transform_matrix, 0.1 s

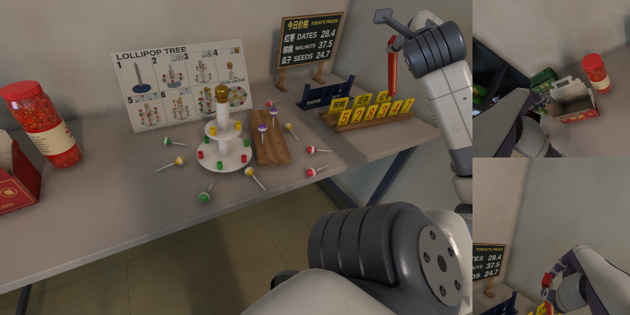R 218 -791 311, 47 -64 -61, -14 -74 66, 4, tips 16 35 124, 16 63 125, 7 45 63, -10 43 56, -22 42 51. L 623 80 393, 0 0 -100, -100 0 0, 96, tips 15 12 123, 21 -106 124, 4 -106 125, -13 -107 122, -28 -104 102. Base. Head -48 42. Camera 106 -63 477, 50 -56 -66, -75 -66 0
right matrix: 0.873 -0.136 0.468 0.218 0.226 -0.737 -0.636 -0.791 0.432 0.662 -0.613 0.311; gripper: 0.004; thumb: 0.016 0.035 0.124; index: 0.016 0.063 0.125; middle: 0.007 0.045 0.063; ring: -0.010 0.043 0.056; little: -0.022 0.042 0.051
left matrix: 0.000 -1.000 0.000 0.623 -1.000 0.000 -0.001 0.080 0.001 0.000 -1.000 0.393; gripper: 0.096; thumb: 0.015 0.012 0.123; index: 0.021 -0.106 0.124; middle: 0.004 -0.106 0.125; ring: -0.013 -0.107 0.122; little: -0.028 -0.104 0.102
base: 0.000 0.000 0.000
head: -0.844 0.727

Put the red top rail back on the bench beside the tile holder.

right matrix: 0.900 -0.187 0.393 0.187 0.153 -0.709 -0.688 -0.818 0.408 0.679 -0.610 0.282; gripper: 0.000; thumb: 0.021 0.072 0.104; index: 0.023 0.024 0.103; little: -0.021 0.042 0.051
head: -0.841 0.727
